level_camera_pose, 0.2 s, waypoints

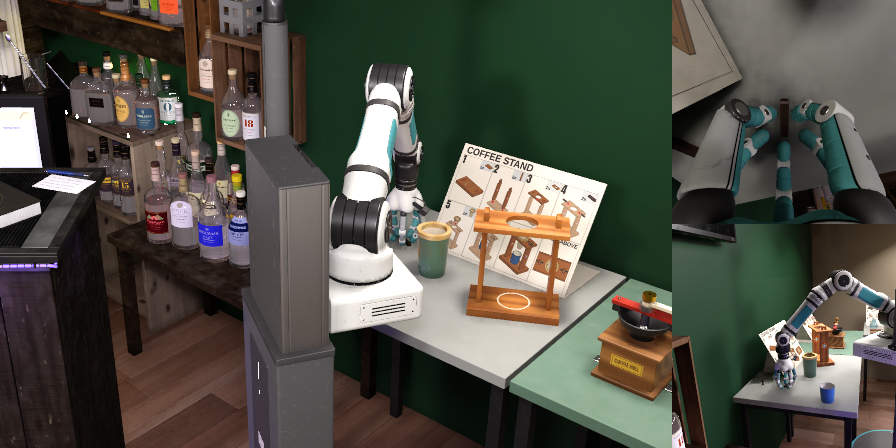R 196 1094 2197, -1 100 0, -90 -1 44, 39, tips 0 -28 147, 26 -9 146, 16 22 146, -16 22 147, -26 -9 146. Base. Camera 1110, 0 43 90, 100 -1 0
R549774799499600500410499544039t500500500i500500500m500500500r500500500l500500500 B500500500

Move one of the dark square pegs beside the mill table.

R549774799500600501410499544032t500504500i496502500m497496500r503496500l504502500
